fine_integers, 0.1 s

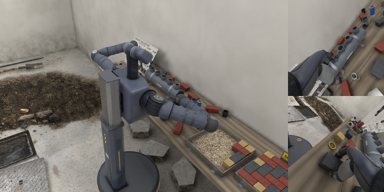R 320 -48 809, 0 0 -100, -11 99 0, 42, tips 15 17 124, 23 74 125, 6 74 126, -10 40 57, -21 41 52. L 410 380 1008, 0 0 -100, -93 38 0, 54, tips 15 -13 125, 24 -81 126, 6 -81 125, -10 -40 66, -22 -39 59. Base. Camera -567 -1032 1875, 47 68 -56, 83 -55 2
31956,-4756,80915,-1783,31325,17,4218,1509,1698,12447,2287,7424,12536,570,7409,12553,-1012,4045,5749,-2137,4078,5203,40985,38003,100843,-17492,26084,-51,5352,1482,-1285,12468,2383,-8141,12572,632,-8132,12535,-1021,-4042,6572,-2183,-3948,5902,0,0,0

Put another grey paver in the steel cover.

32377,-5746,83023,-1709,31328,16,2697,1884,5357,11298,2192,5621,12135,532,5460,11852,-1039,4070,5731,-2099,4081,5181,40981,37993,100853,-17492,26082,-49,5329,1506,-1307,12491,2385,-8124,12571,657,-8174,12531,-1029,-4008,6556,-2159,-3950,5819,0,0,-1
